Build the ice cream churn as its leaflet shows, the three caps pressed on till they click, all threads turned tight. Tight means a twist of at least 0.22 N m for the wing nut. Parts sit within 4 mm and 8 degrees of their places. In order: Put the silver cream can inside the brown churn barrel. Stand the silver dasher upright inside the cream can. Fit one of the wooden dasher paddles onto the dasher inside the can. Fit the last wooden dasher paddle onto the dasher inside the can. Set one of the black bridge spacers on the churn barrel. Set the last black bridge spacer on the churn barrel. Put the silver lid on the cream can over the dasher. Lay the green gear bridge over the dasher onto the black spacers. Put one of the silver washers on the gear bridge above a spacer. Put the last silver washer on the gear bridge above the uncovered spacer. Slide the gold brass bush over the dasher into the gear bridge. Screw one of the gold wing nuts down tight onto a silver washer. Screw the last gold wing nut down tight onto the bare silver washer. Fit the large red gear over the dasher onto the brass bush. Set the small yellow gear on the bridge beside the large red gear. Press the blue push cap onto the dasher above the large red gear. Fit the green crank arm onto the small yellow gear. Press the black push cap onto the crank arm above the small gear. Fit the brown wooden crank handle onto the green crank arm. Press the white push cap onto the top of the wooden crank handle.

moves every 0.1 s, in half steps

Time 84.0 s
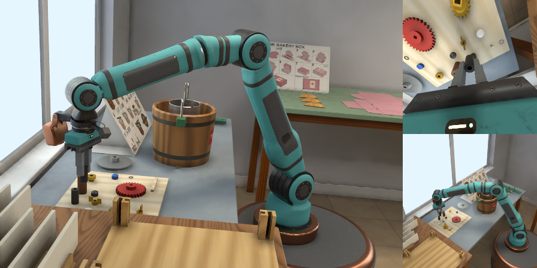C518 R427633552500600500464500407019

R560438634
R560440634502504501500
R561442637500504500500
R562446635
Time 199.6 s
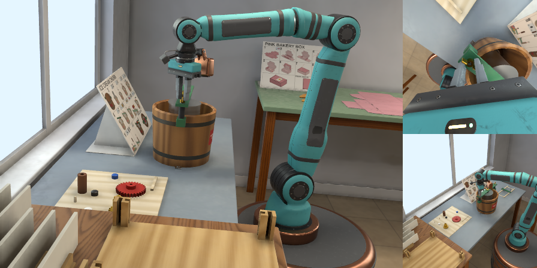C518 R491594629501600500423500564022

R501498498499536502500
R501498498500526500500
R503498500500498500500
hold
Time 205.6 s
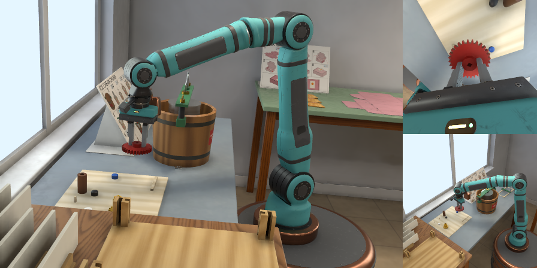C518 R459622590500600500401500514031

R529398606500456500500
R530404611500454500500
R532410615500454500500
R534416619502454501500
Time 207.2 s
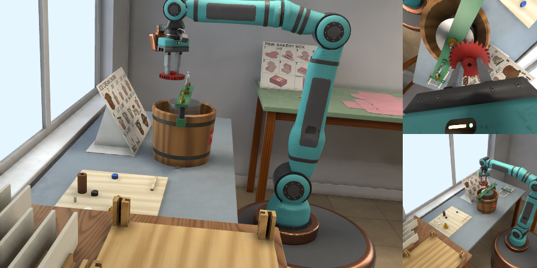C518 R479580665500600500425500434031

R502500504
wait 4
R501498498
hold
hold
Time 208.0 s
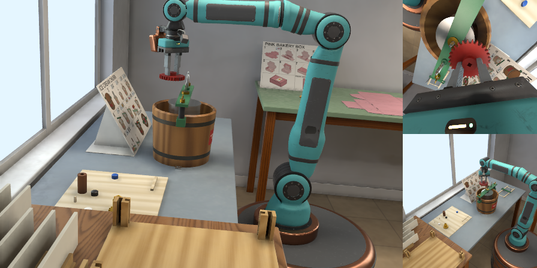C518 R479581666500600500425500433031

hold
R503496500
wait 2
R517496497
R534496498
R555496496
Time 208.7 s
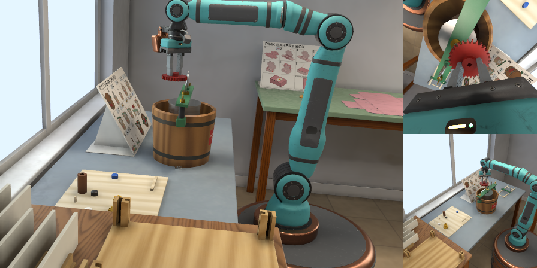C518 R482581665500600500425500433031

R567498497
R562502496
R547508497500502500500
R524510498
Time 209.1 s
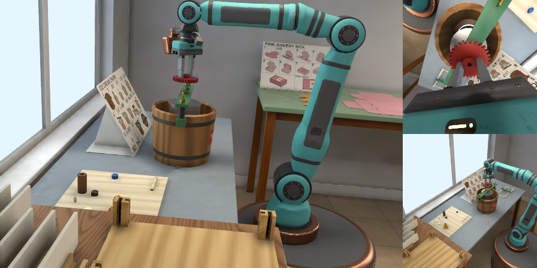C518 R492582665499600500425499434031

R510510500
R503514500
R503518500
R503518500
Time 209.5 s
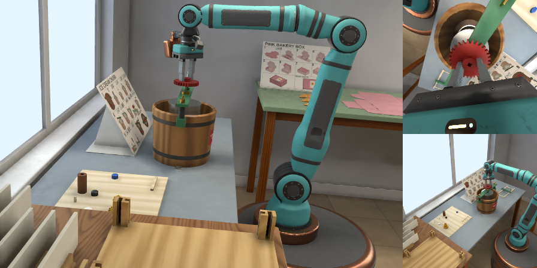C518 R492585665500600500425500434031

R503514500
hold
hold
hold
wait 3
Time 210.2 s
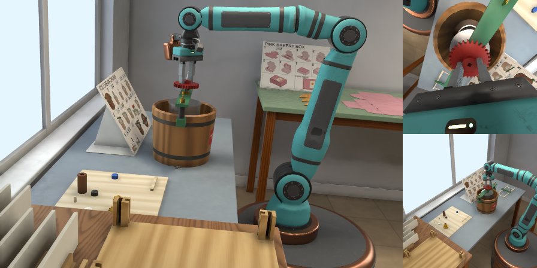C518 R492587665500600500425500434031

R502510501500498500500
R503520500
R503524500
R503518500502498501500
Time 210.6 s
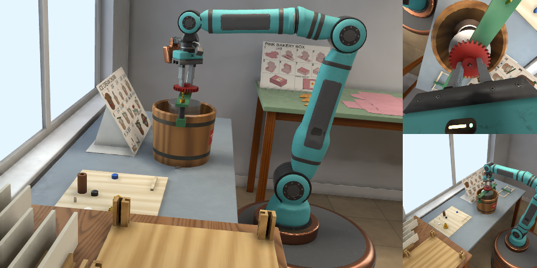C518 R492590665500600500425500433031

R503510500
hold
R500498500500500500500
hold
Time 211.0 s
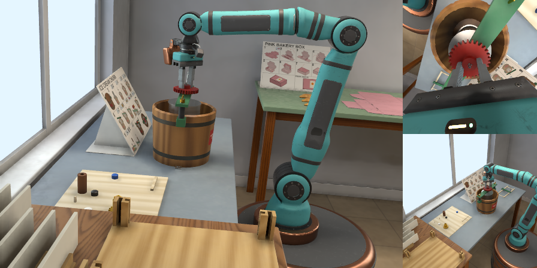C518 R492591665499600501426500433031

hold
R503500500500500500513
R503500500
hold
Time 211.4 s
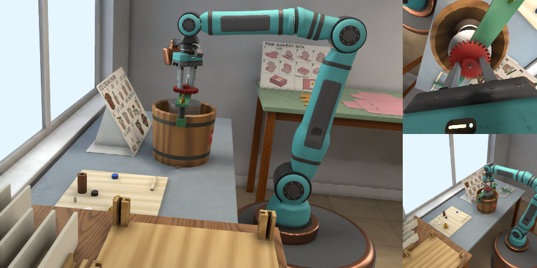C518 R492592665500600500426500433044

hold
R503488500
R503472500
R499456494
R498448486500498500500
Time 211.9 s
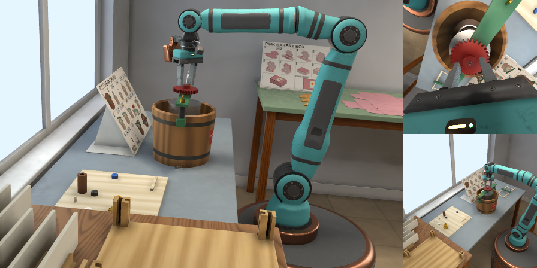C518 R492588665500600500426500433044

R489454462500496500500
R479466427500492500500
R467482393500488500500
R460498369500484500500
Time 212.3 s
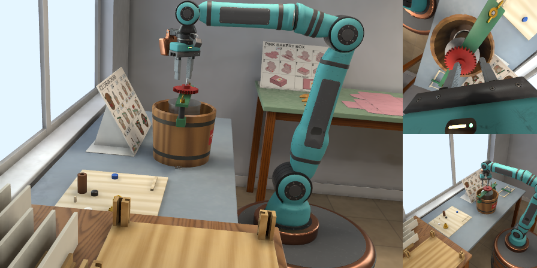C518 R489581654500600501429500430044

R456510358500480500500
R454520354498476499500
R457528353497474500500
R457532353497474500500
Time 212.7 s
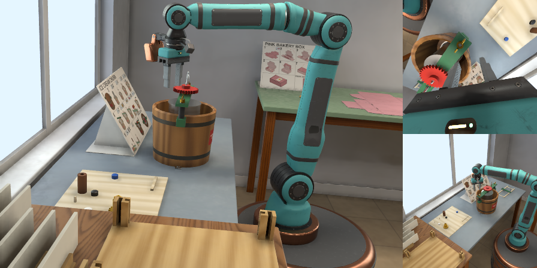C518 R480584628500600501439501421044

R457538356497474500500
R456542358497472500500
R456546358498470499500
R457550359498470499500
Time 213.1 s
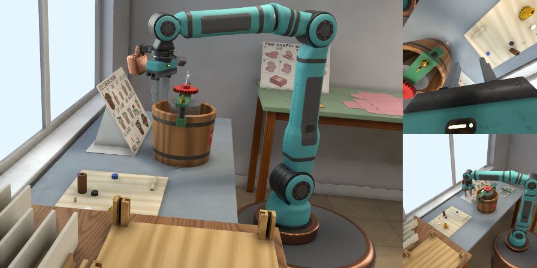C518 R473592603500600501454501411044

R456554361497470500500
R458558365497470500500
R460564366499472502500
R460570369499472502500
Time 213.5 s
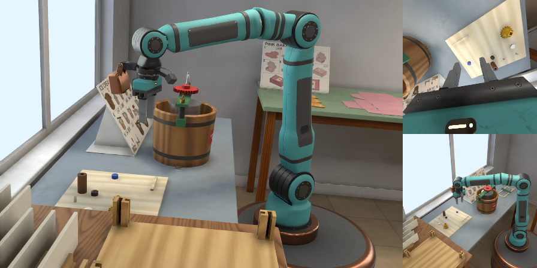C518 R465602578500600501471501404044

R461578371497472500500
R462584377497474500500
R463592385498476499500
R465602392498476499500
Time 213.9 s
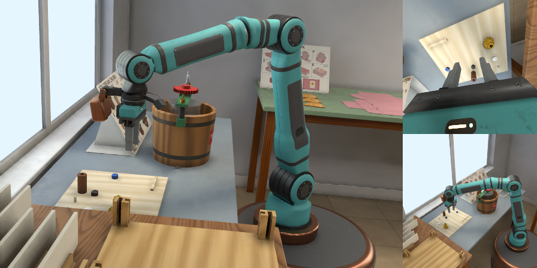C518 R458617556500600501487501401044

R470614406497478500500
R477624423499482502500
R485624446499486502500
R491616471499490502500
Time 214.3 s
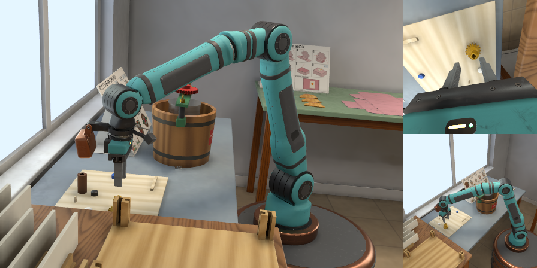C518 R453635542500600501498501400044

R497594490
R501566498
R502540501
hold
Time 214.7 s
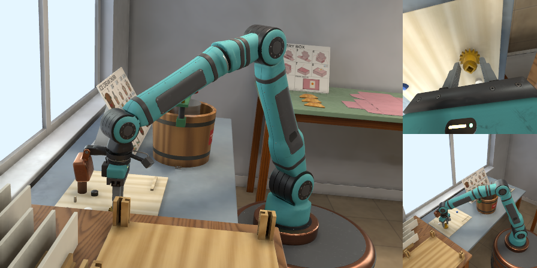C518 R452653539500600500501500400044

hold
hold
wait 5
R502496504
hold
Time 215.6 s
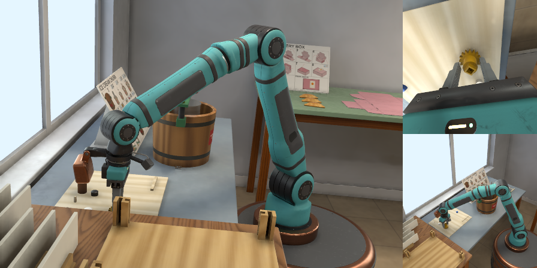C518 R452653539500600500501500400044

hold
hold
R502496501500498500460
R502496501500498500460
R502496501500500500460
